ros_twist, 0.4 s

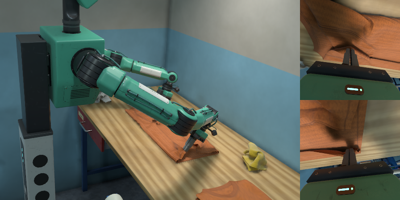R 562 -232 843, -57 -1 -82, 1 -100 1, 2. L 660 241 861, -37 0 -93, -1 -100 0, 3. Base. Camera -334 -1460 1696, 45 81 -37, 89 -46 6

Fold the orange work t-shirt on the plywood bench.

right_twist: {linear: {x: 0.038, y: -0.004, z: -0.023}, angular: {x: 0.00, y: 0.01, z: 0.00}}
right_gripper: {position: 0.000}
left_twist: {linear: {x: 0.043, y: 0.002, z: -0.034}, angular: {x: 0.00, y: -0.05, z: 0.00}}
left_gripper: {position: 0.006}
cmd_vel: {linear: {x: 0.000, y: 0.000}, angular: {z: 0.000}}
